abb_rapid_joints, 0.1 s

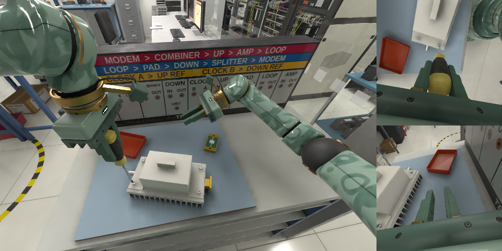R joints 65 26 -48 71 -96 89 86, 569 -53 128, -9 88 -46, 100 10 0, 20. L joints 119 38 -91 122 145 -111 19, 380 125 228, 0 0 -100, -98 18 0, 29. Torso joints 303. Base. Head -7 44. Camera 161 -10 492, 71 -9 -70, -12 -99 0
T_ROB_R: MoveAbsJ [64.9,25.9,-47.9,70.7,-96.4,88.7,85.6], vmax, fine, tool0;
T_ROB_R: g_MoveTo 19.7;
T_ROB_L: MoveAbsJ [118.5,37.8,-91.3,121.8,145.2,-110.6,19.3], vmax, fine, tool0;
T_ROB_L: g_MoveTo 28.7;
Set_torso [302.9];
Set_base [0.0,0.0,0.0];
Set_head [-7.1,44.1];

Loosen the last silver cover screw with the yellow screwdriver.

T_ROB_L: MoveAbsJ [113.2,37.2,-85.5,121.5,146.5,-117.1,-3.8], vmax, fine, tool0;
T_ROB_L: g_MoveTo 0.0;
Set_base [0.1,-0.1,0.0];
